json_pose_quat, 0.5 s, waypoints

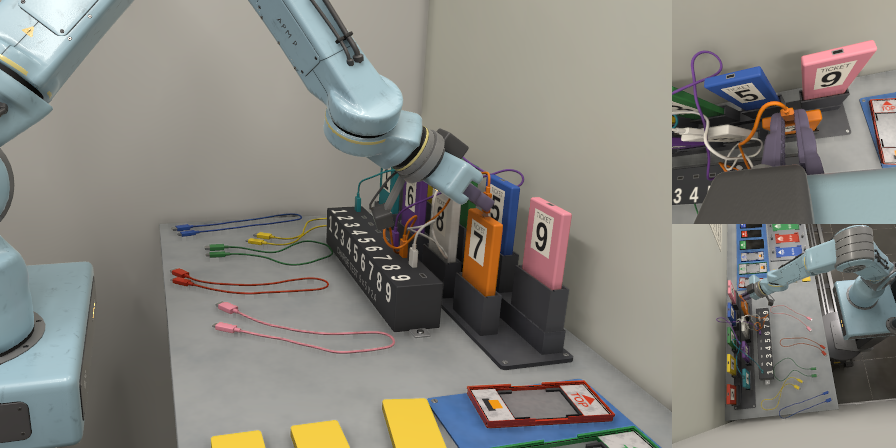R 664 26 978, 82 0 -57, -1 -100 0, 11. Base. Camera 254 -732 1212, 27 91 -31, 96 -27 3
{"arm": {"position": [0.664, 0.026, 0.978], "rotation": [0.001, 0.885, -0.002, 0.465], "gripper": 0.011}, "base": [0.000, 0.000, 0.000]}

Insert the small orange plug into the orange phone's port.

{"arm": {"position": [0.665, 0.026, 0.958], "rotation": [0.001, 0.890, -0.004, 0.456], "gripper": 0.000}}
